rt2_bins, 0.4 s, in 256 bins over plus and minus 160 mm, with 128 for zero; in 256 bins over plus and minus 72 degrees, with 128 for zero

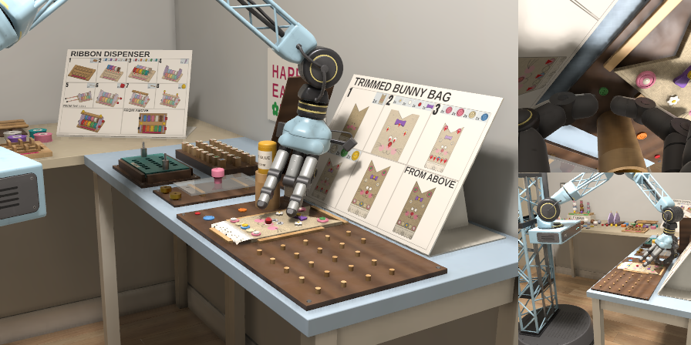R 741 -49 16, -15 9 -99, -89 -46 9, 13, tips 0 -19 158, 30 119 162, 0 17 160, -30 119 162. Base. Camera -202 -1001 426, 64 72 -26, 75 -66 0

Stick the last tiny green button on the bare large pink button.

0 128 128 121 128 128 127 233 128 128 128 128 128 128 128 128 128 128 130 126 128 128 128
